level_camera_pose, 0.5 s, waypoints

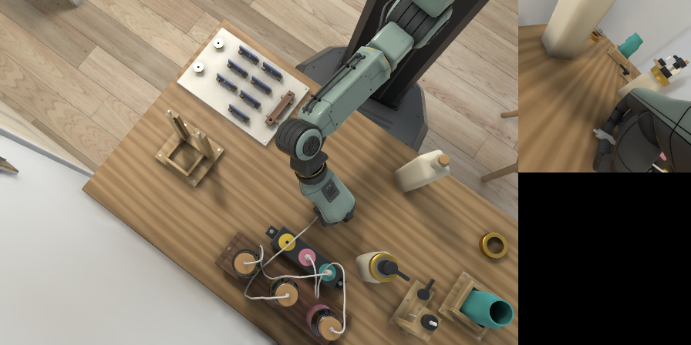R 157 1034 120, -8 99 -13, 71 -3 -70, 0, tips 22 42 128, 25 69 129, 8 52 79, -13 50 71. Camera 1032, 0 98 19, 100 0 0
R539758280492599487571497430000t500500500i500500500m500500500r500500500

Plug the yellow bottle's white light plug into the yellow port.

R538754278489598486556495417000t500502500i500498501m500501497r500502498
